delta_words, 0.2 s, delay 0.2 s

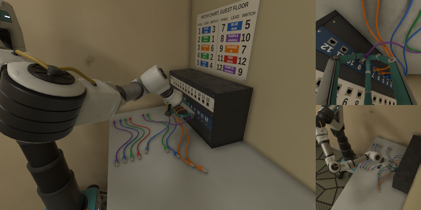R 130 349 656, 51 76 41, -59 -4 81, 7, tips 0 -21 199, 4 2 199, -4 1 199. Base. Camera 1262, -3 40 92, 100 6 0

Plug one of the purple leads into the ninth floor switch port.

R right 2 up 1 away 1 tipnear 1 cw 2 tipleft 4 open 4t500508498i487493494m513494494 B500500500
